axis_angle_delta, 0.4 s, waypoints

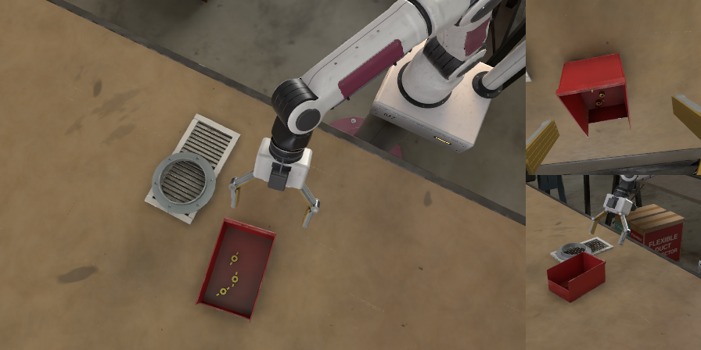R 628 -230 181, 53 11 -84, -20 98 0, 144. Camera 751 -194 985, -23 -11 -97, -45 89 1

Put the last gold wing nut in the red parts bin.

done
